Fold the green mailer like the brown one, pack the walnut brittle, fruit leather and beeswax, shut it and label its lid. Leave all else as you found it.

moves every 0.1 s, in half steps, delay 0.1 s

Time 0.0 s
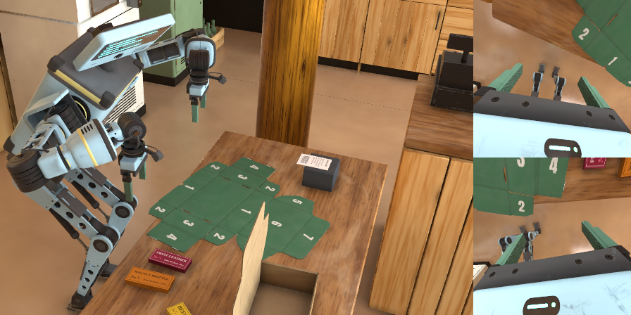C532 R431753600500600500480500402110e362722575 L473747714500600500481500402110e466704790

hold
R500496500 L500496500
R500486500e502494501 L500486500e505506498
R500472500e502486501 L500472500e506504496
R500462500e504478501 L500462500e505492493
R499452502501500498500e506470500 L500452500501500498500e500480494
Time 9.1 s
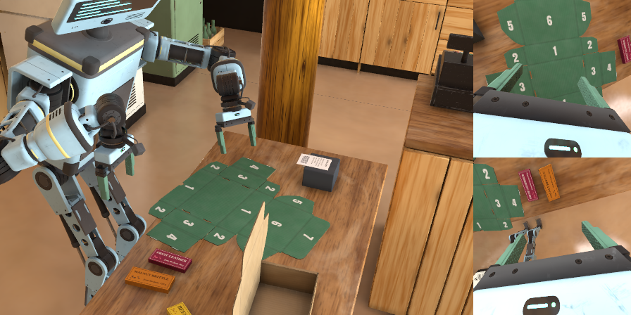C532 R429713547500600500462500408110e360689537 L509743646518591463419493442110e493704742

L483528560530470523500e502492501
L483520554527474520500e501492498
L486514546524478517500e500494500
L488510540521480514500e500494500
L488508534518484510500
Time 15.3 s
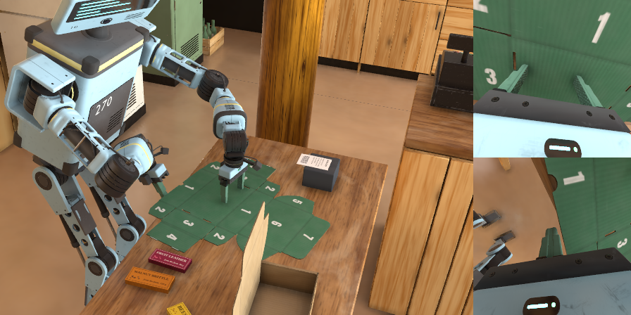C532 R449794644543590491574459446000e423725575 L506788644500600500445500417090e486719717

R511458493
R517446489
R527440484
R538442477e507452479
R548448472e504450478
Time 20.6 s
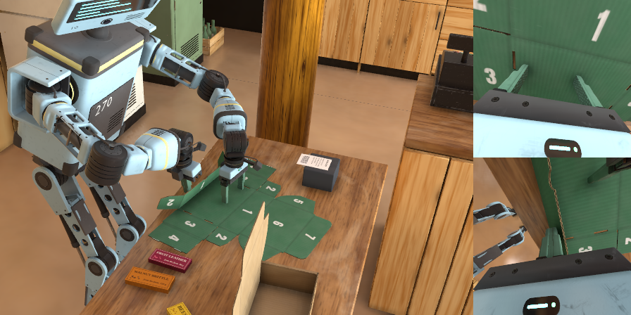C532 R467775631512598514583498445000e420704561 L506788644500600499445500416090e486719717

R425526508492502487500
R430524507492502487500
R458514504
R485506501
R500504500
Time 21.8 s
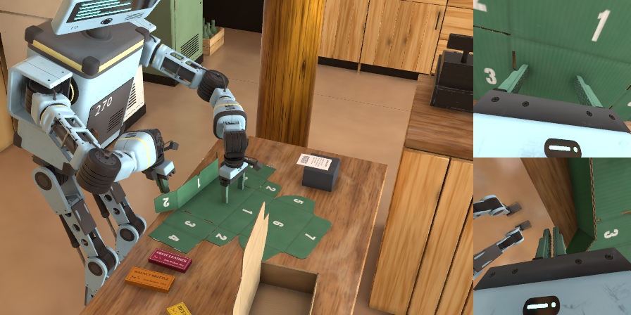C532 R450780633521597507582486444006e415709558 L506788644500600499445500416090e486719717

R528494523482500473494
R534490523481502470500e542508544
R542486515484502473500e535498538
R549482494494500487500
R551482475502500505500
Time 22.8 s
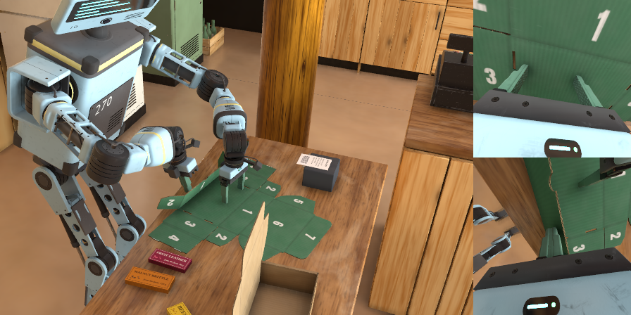C532 R471776629524597505582482445000e421705562 L506788644500600499445500416090e486719717

R536538477514498520500
R527538484510498514500
R519538488506498508500
R514532490
hold
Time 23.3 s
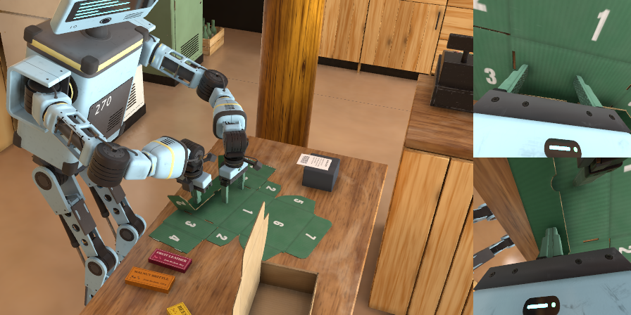C532 R477783625509598516584501446000e421708564 L506788644501600499445500416090e485719717

hold
hold
hold
hold
hold
hold
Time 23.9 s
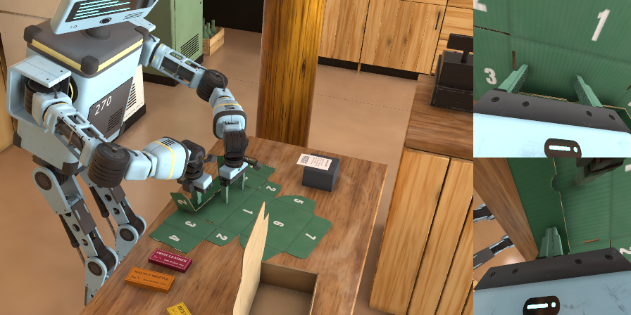C532 R477784625509598515584501446000e422708564 L506788644501600499445500416090e485719717

hold
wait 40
R506512496
R492488504e500486494
R474462514e498474489
R453456526e494476487
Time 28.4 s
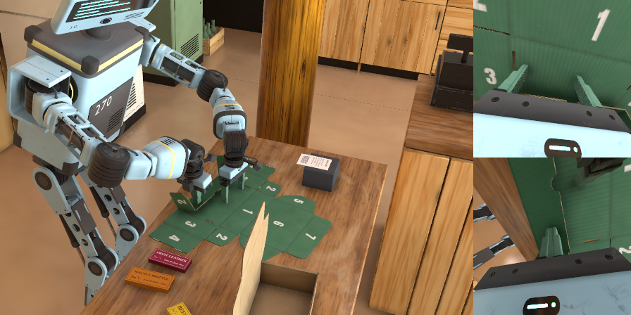C532 R477782625510598515584500446000e422707563 L506788644500600499445500416090e486719717

R438468531499500497510
R430494524494500494507
R428516513491502488505
R423526507492502487500
R428524506492502487500
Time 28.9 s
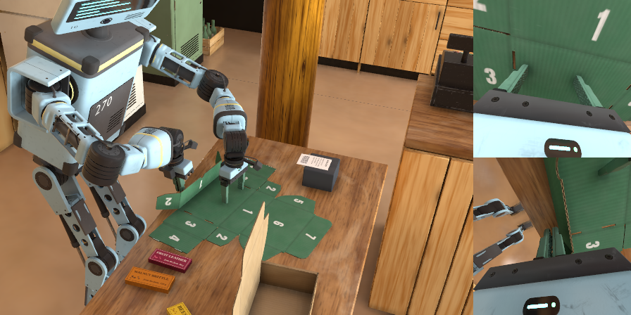C532 R461777631515598511583493445006e418705559 L506788644500600499445500416090e486719717

R456514504
hold
hold
hold
hold
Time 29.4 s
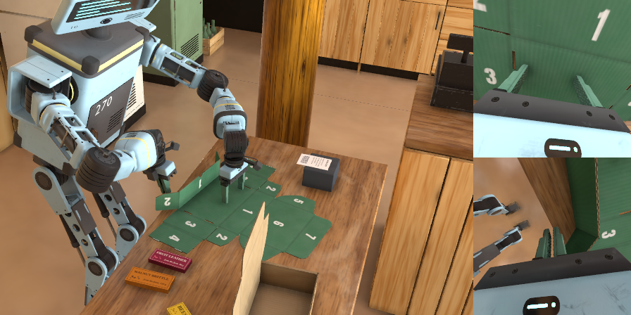C532 R451780632521597507582486445007e415708558 L506788644500600499445500416090e486719717

hold
R489514477498500495503e482500485
R476524453493500489507e461502472
R474524440493500489500
R483518439496500492513
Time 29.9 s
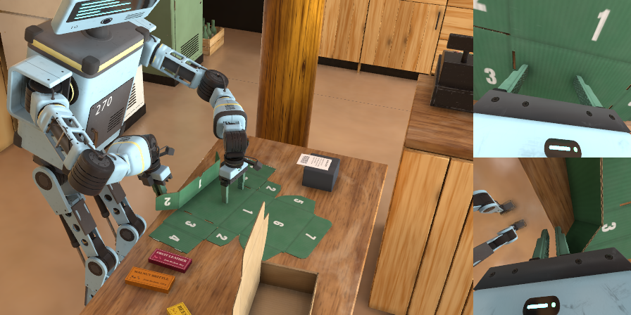C532 R447783626526596504581480445014e411709555 L506788644500600499445500416090e486719717

R499514436
R516510438500500500522
R533506454501500504500
R544500477505500510522
R552490503509500516500
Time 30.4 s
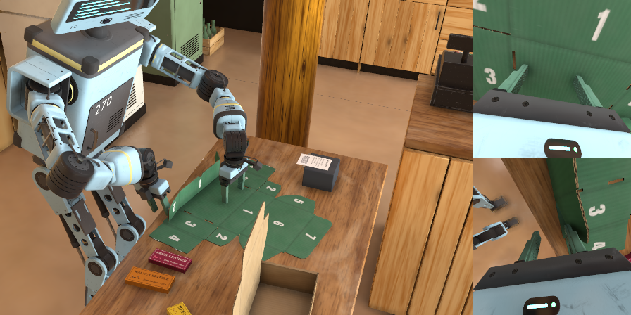C532 R450785612526596504581480446055e400706548 L506788644500600499445500416090e486719717

R557482524512498519500
R551478541514498520500e559480531
R544474549511498517500 L495518502502502501500
R531478556505498510500
R521486560503500503484
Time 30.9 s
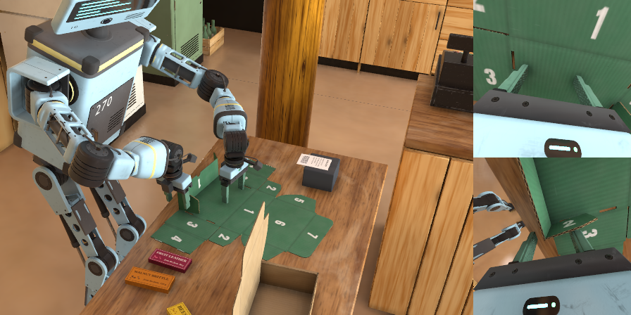C532 R463780620510598514584499445063e412701554 L506788644501600499445500416090e486719717

R518492553502506501500
R516496538502510501500
R512500519
R504502506500502500500
hold
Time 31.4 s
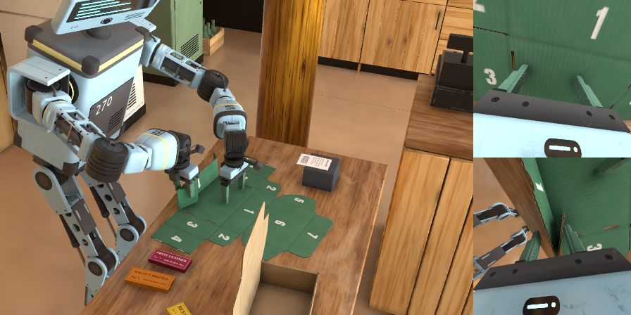C532 R467778631510598515581501441047e421702561 L506788644501600499445500416090e486719717

R500502500500500500462
hold
hold
hold
hold
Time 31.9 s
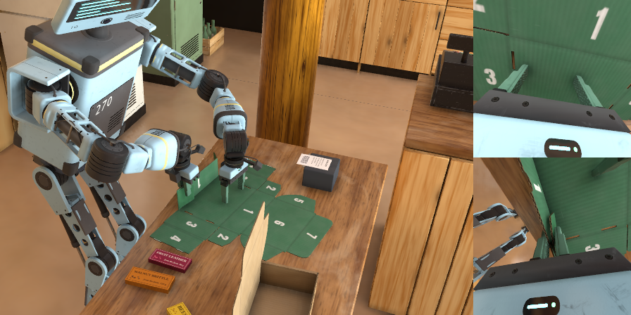C532 R467778630511598514581500441011e421702561 L506788644500600499445500417090e486719717

hold
hold
R495500502501498503497
hold
hold
L499518504
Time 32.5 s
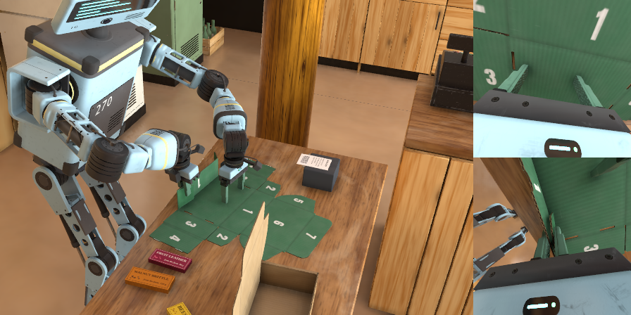C532 R467778630511598513581499441010e421702561 L506788644500600499445500417090e486719717

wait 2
L501492503502498501500
R496500501 L504470501502494501500
R495500496503492503500 L501468503500488500500
R494500492501486503500 L490486509500486500500
R495502490500484500500 L485500514500484500500
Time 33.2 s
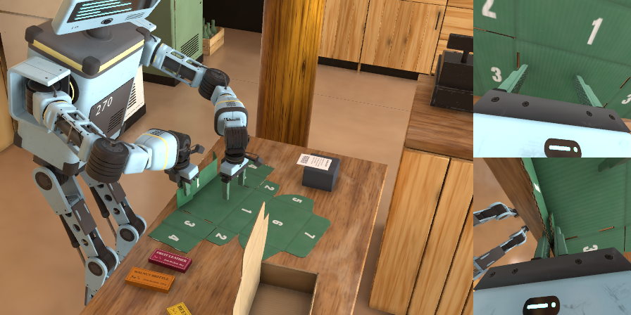C532 R466778630510598514582500443010e421702561 L506784644500600500448500414090e487717718

R495502490500484500500 L485502514500484500500
R494502492502484501500 L486502514500484500500
R494502492500484500500 L486504514500484500500e503500516
R498500495500490500500 L490520509e499504508
L497534503
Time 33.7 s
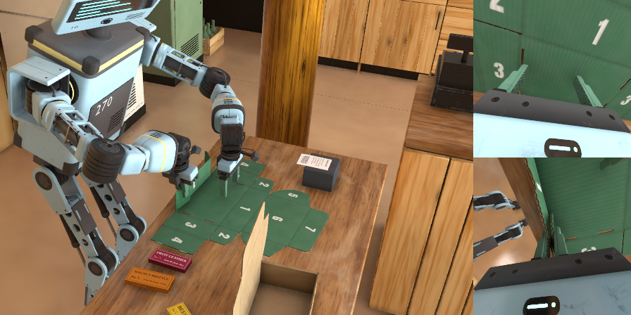C532 R465778628507598516590500455010e419701559 L503784648500600500462500408090e487718723

R500502500 L500536500
L500526500500500500500
L499518502
hold
hold
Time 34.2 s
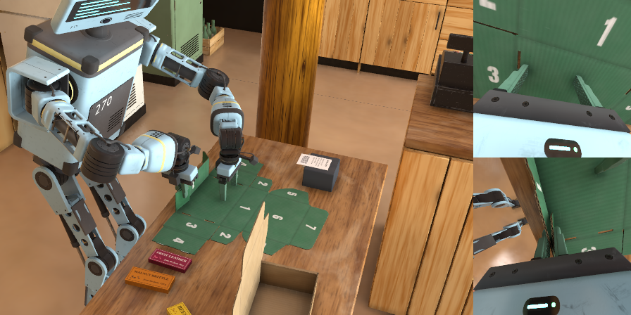C532 R465778627507598516590500457010e419701559 L502788648500600499463500407090e486720723

R502498501502498501517
R503496499500498500537
R503496497
R505496498500500500540
R506496496500500500529
R508496496500498500520
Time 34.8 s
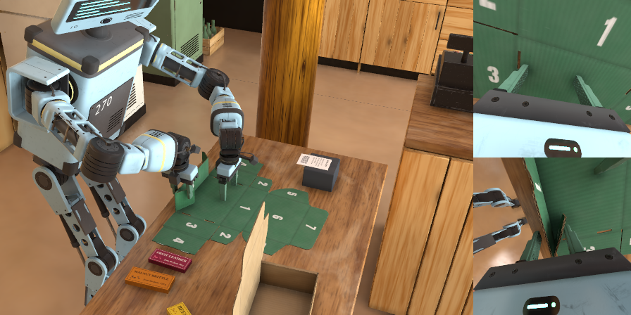C532 R465778627508598516590500457052e419701559 L502788648500600499463500407090e486720723

R516496491
R525494488e506488502
R527490488
R522484491
R513460494
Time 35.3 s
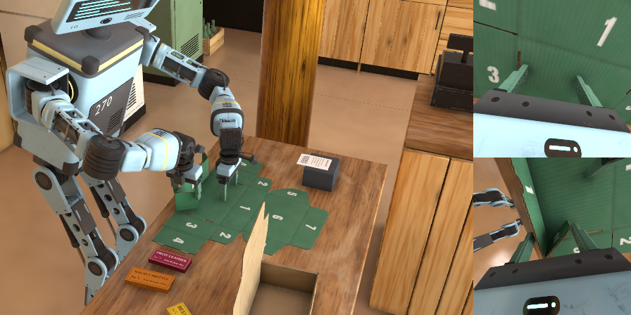C532 R469776625507598516591500458072e420699559 L502788648500600499463500407090e486720723

R505436493500502500493
R509436482499512502500
R518452466497524503491
R526476456496532505500
R527494452498536506491
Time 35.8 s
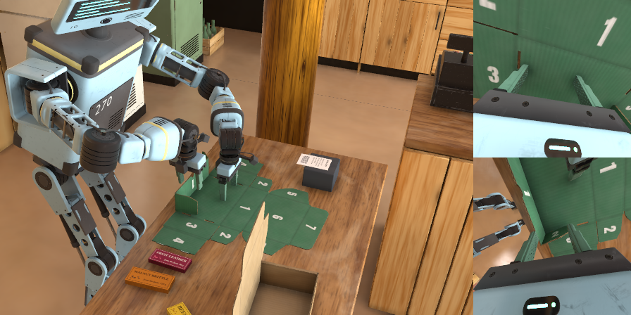C532 R472762621508599514587500450057e418692557 L502788648500600499463500407090e486720723

R527502448498538506500e496492494
R525504447496538505491
R524504449496538505500
R526504450496538505491
R526504450496538505500
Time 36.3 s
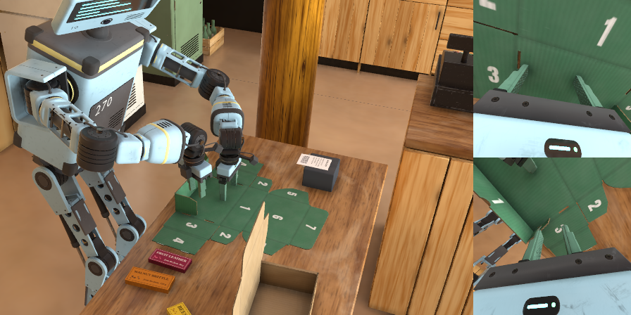C532 R479762608507599509564502423038e417691556 L502788648500600499463500407090e487720723

R526504450495536507491
R524504449495536507500
R524504451496538505491
R524504451496538505500e505496504
R525506452496538505496e508496507
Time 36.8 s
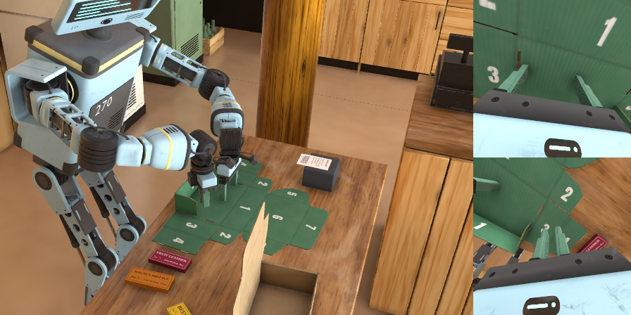C532 R485762594504600504534502406011e417691556 L502788648500600499463500407090e487720723

R525510454497538503500e509502510
R522518457497538503495e509508510
R520530460499536504500e511514510
R520542467499538504500
R518552472497538501500
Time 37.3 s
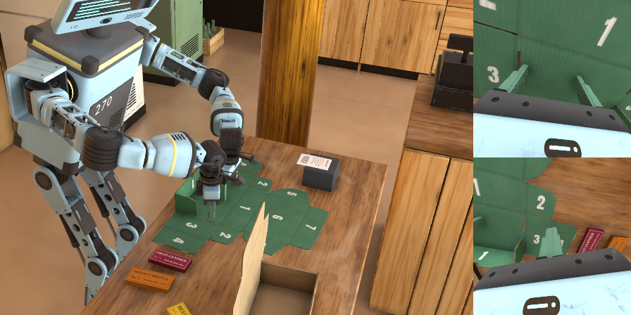C532 R490766582501600501499501400000e420692558 L502788648500600499463500407090e486720723

R515560480498538499500
R515568482500538500500
R516566484500536500500
R510556489500526500500
R507542492500514500500
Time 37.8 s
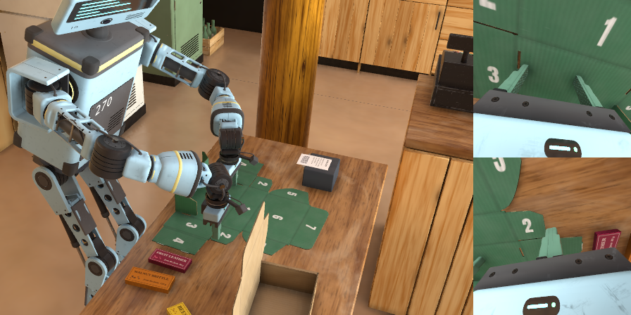C532 R494782577500600500464500407000e423702564 L502788648500600499463500407090e486720723

R504532495501506498500
R503524499
R500514500
hold
hold
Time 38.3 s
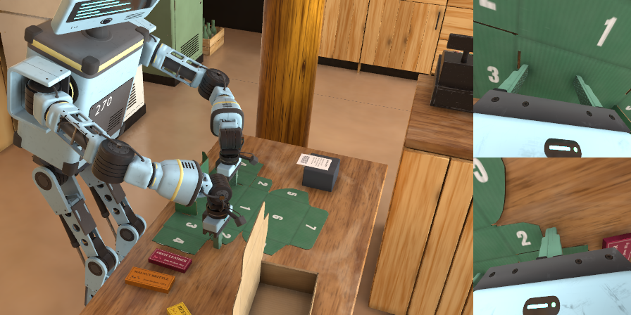C532 R495788575501600500458500409000e424706566 L502788648501600499463500407090e486720723

R504504506
R509500512e511494510
R512500519e512494513
R510500519
R504502512
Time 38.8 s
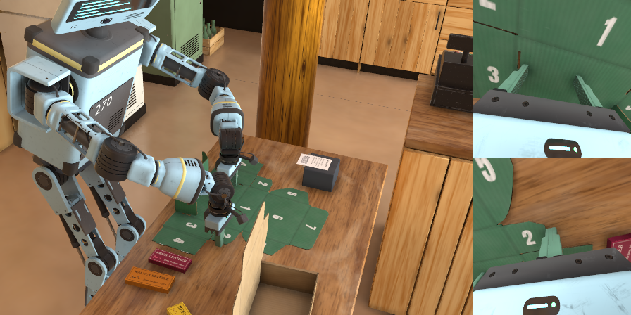C532 R496788578500600500458500409000e426705567 L502788648500600499463500407090e486720723

R505498510
R505486510
R506472513
R509460518
R511454523
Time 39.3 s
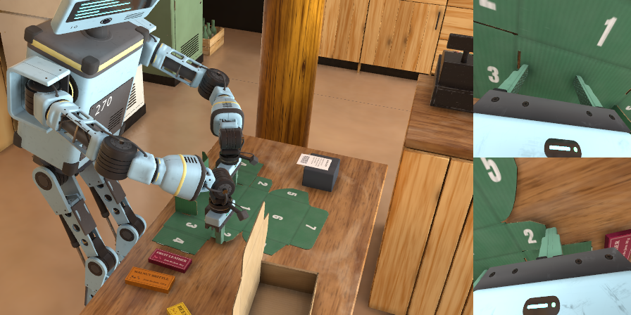C532 R497784578500600499458499409000e426704567 L502788648500600499463500407090e486720723

R513454530
R515460535
R518466540504500499500
R520474545507500498500
R523492550510498497500e515496518
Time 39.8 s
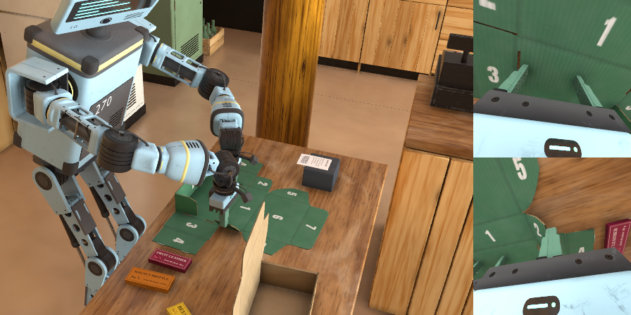C532 R500773585501600500458500409000e428698567 L502788648500600499463500407089e486720723

R524508553510498497500e517504523
R524524553510498497500
R524526547510500495500
R523518544511500493500
R520522541510500495500
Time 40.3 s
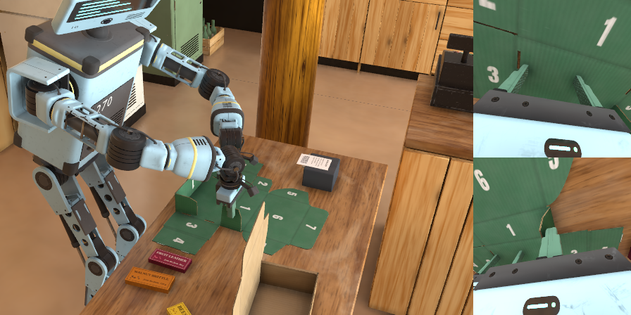C532 R506775598504600509458510410000e432700573 L502788648500600499463500407089e486720723

R518532538510500497500
R517540531510500497500
R512546521
R506546513
R504530506
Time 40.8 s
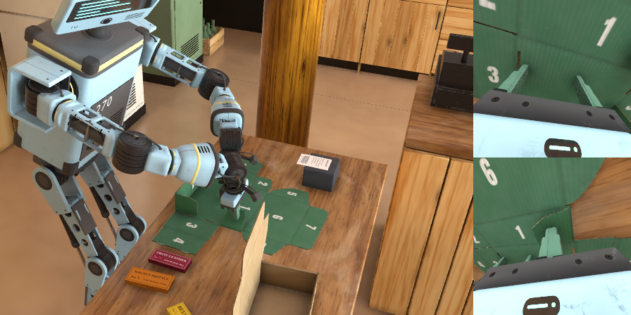C532 R509784606507599516459517411000e434707580 L502788648500600499463500407089e486720723

R502506501 L499512502
R498468499e497474480 L504478499
R493430502500500500510e493452466 L513440500502500501482
R487408506500500500507e489442464 L533426516
R481414510497500501523 L549448536500500500468
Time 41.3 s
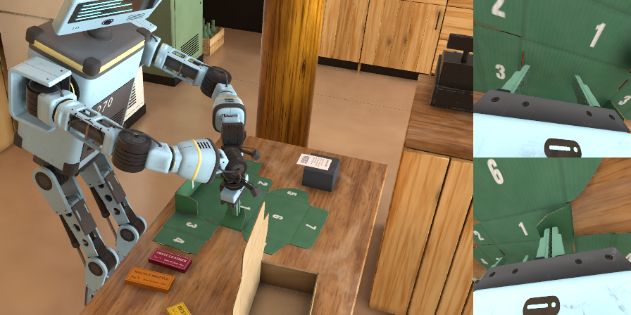C532 R509776607507599515459517411008e434704578 L504780648500600500463500407076e488717723

R472448520494500504500 L557480550
R467476529492500504535 L565492550500500500475
R464496530490500505500 L564496552
R464504530490500505530 L561496551500500500476
R465510534490500505500 L561496551
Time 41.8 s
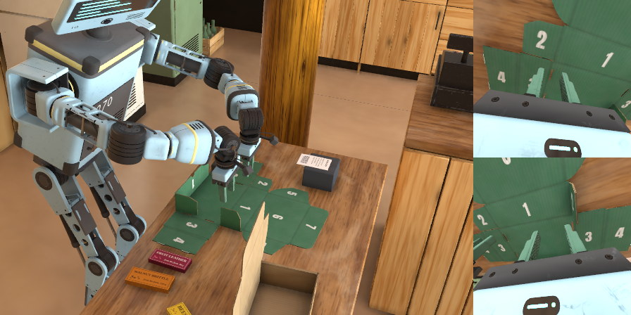C532 R501766613505600508458510410056e432695573 L520775661500600500463500407025e490712731

R463514534490500505527 L562500552500500500482e506486519
R460530535492500506500e508502513 L559520548500502500500
R460550535492500506500e509514516 L555544543500506500500
R464578530e507534517 L539560528500508500500
R471594524 L522564516500506500500
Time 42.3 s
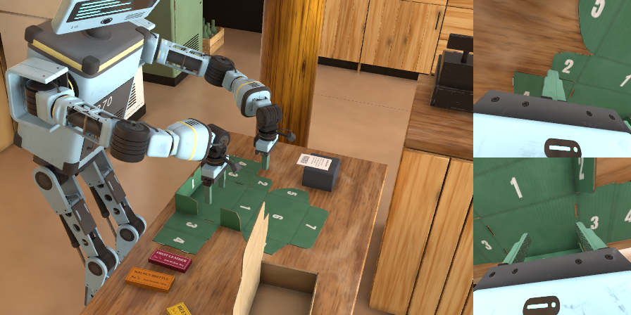C532 R491775623500600500458500409090e434696576 L536780674500600500460500408000e491711735

R485568512 L511546504501504498500
R494542504 L502534501
R499526502
R499522502
R498518499 L500504500
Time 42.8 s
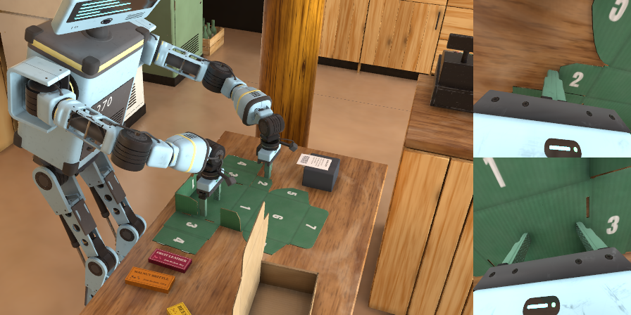C532 R488788625500600499458500409090e434704579 L538789675500600500458500409000e489716732

hold
hold
L499502491
L497500484
L498500482
L497498484
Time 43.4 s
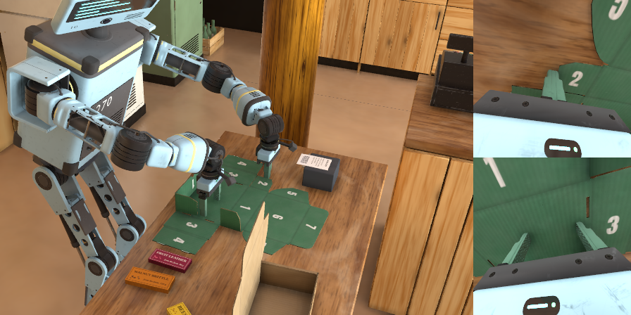C532 R488788625500600499458500409090e434705579 L538789674500600501458501409000e489716731

L497486484
L495472483
L493458478
L490452475
L488452468
